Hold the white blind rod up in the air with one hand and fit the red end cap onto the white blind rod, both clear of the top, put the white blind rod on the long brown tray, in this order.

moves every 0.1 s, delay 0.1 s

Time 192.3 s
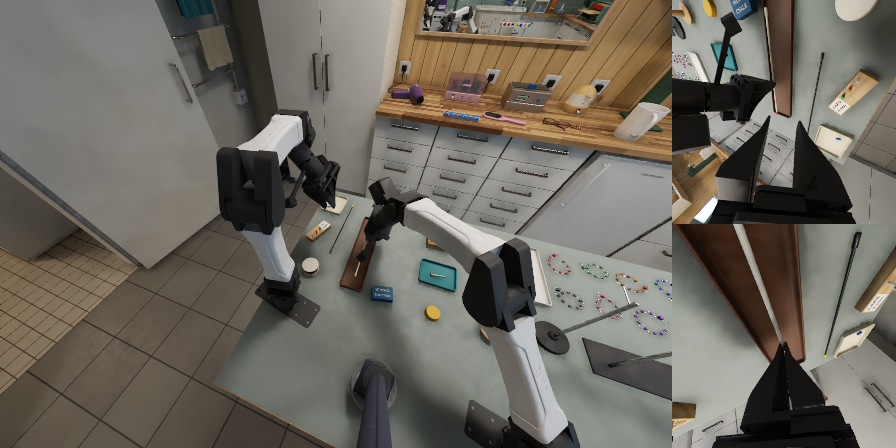C549 R526652367488587547412469536002 L496619370553584493430548553035

R499523498
R500519498
R500516498
R500514498
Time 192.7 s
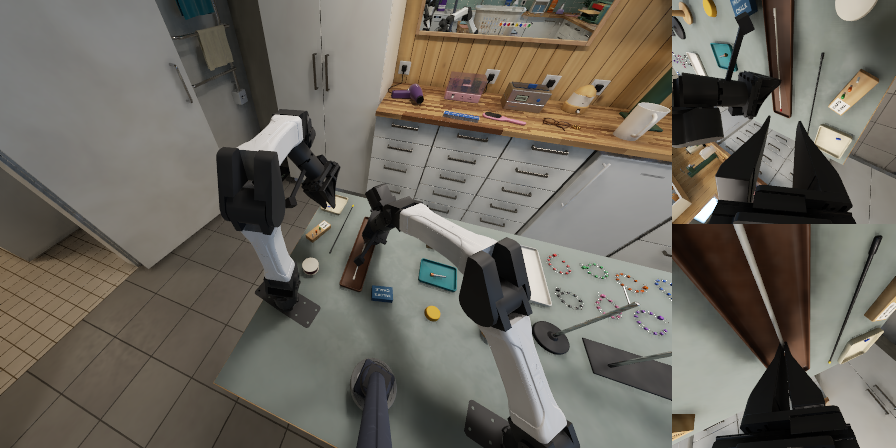C549 R526656367489587547412469536002 L496619370553584493430548553035

hold
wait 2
R500506499499501499500
R499499500500501499510
R499497501
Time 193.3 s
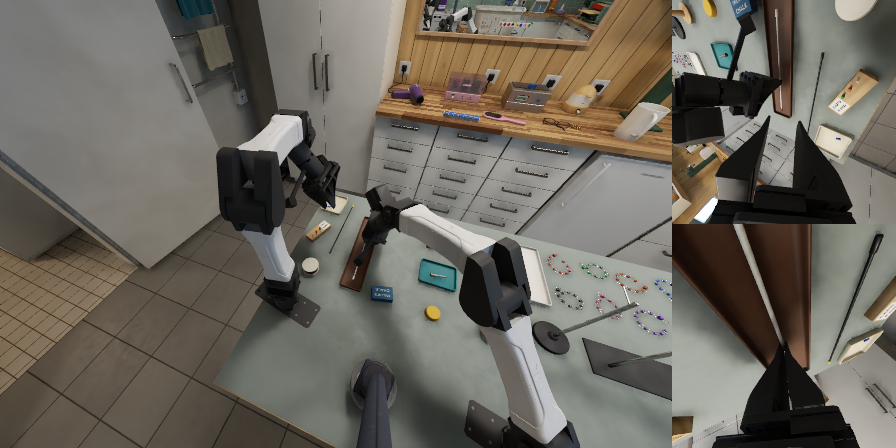C549 R526656368489587548412469536002 L496619370553584493430548553035

R499496501
R500494500500501500500
R501489499501501500504
R505484494
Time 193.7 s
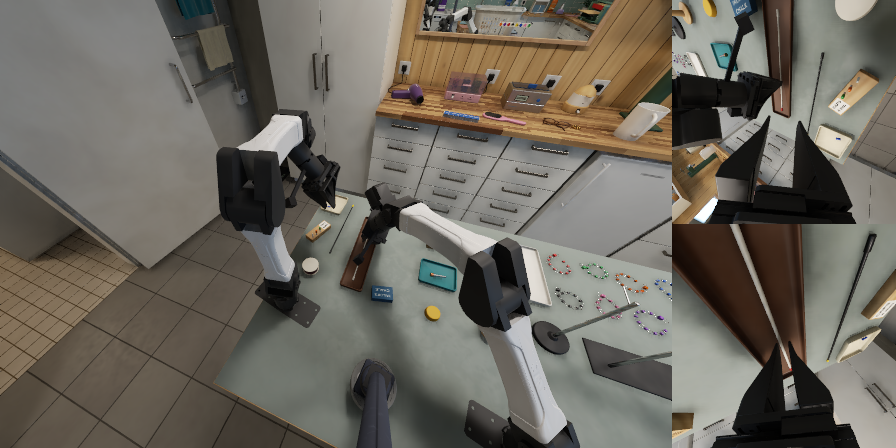C549 R526655368489587548412469536012 L496619370553584493430548553035

R510476487500500500528
R515466475
R520458467
R523455462
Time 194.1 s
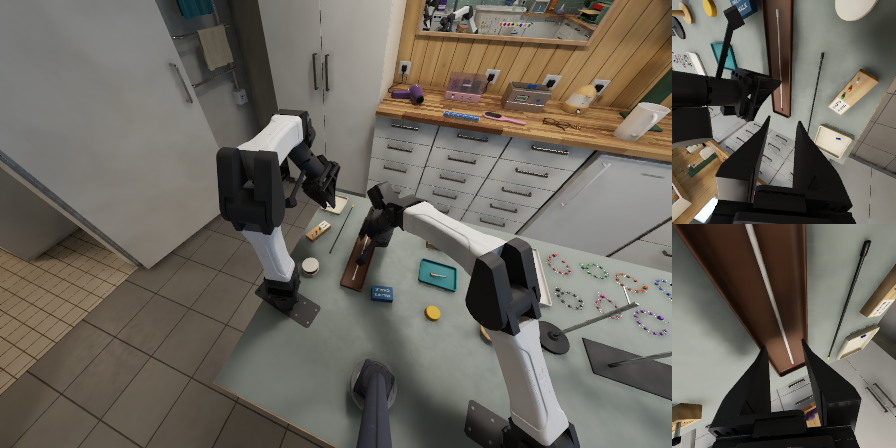C549 R528650364489587548412469537044 L496619370553584493430548553035

R523457461
R520466465
R516477471499499499500
R510487480
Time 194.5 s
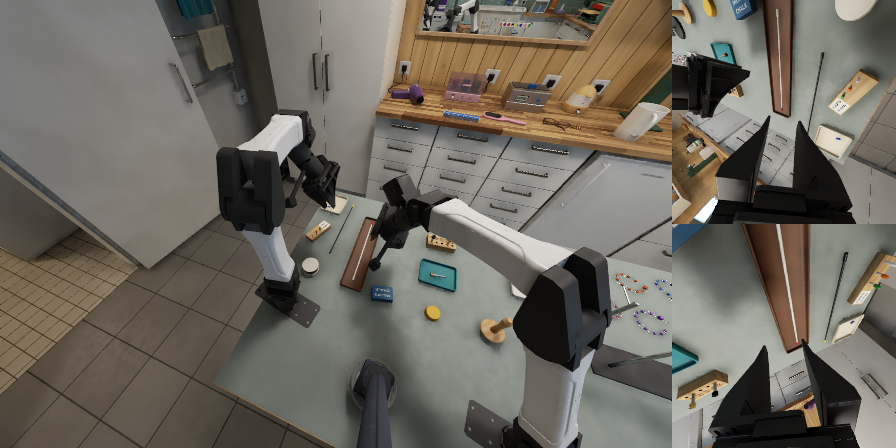C549 R535636353489586549412468536044 L496619371553584493430548553035

hold
hold
R503496496
hold
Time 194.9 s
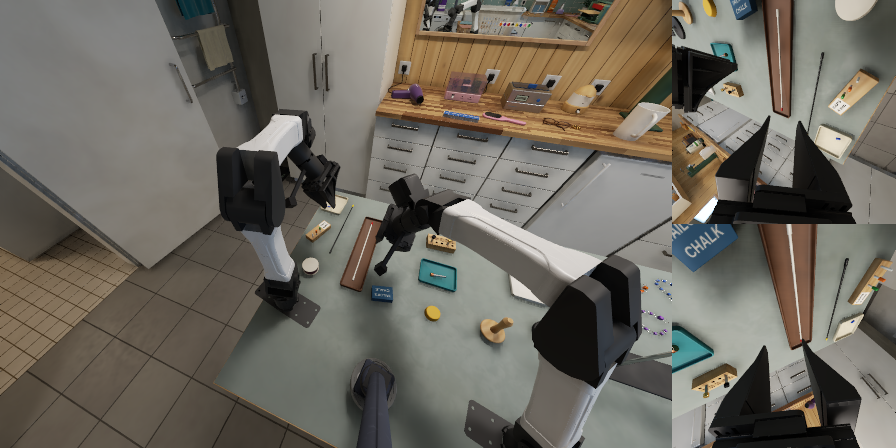C549 R537634349489587548412469536044 L496619371553584493430548553035

hold
hold
hold
hold
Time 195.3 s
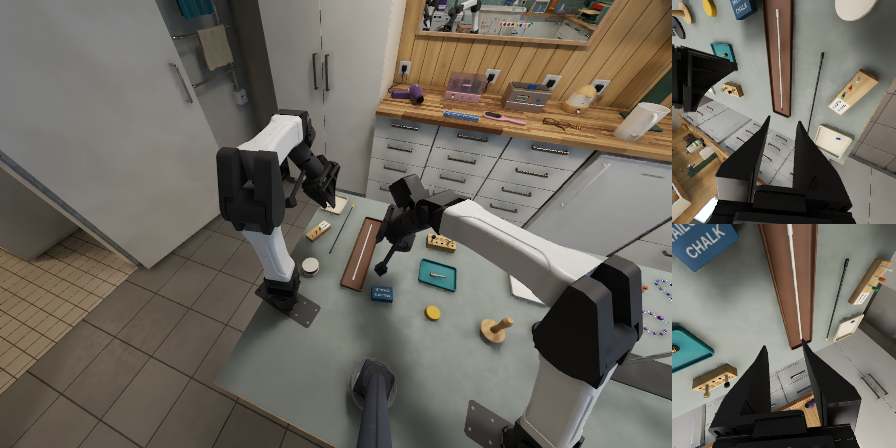C549 R537634349489587548412469536044 L496619371553584493430548553035

hold
hold
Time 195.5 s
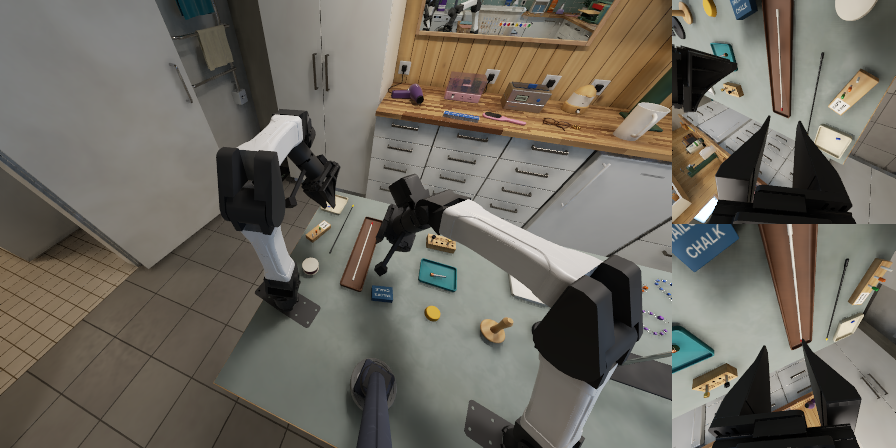C549 R537634349489587548412469536044 L496619371553584493430548553035

hold
hold
hold
hold
hold
hold
hold
L498500502
done
